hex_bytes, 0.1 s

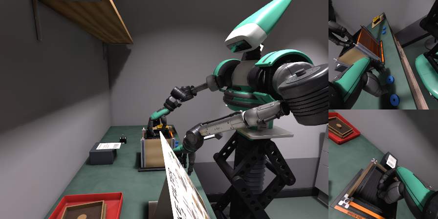R -32 297 829, 0 100 2, -100 0 -9, 18, tips 15 31 124, 23 64 125, 6 65 125, -11 43 56, -22 42 51. L 93 395 667, 0 100 0, 34 0 -94, 37, tips 15 -21 124, 24 -73 125, 6 -73 125, -10 -40 66, -21 -39 60. Base. Camera 450, 0 21 98, 100 0 0

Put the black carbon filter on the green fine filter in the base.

7FB802812800800800F598008008008008008008008008008008008008008008008008008008008008009B6800800800800800800800800800800800800800800800800800800
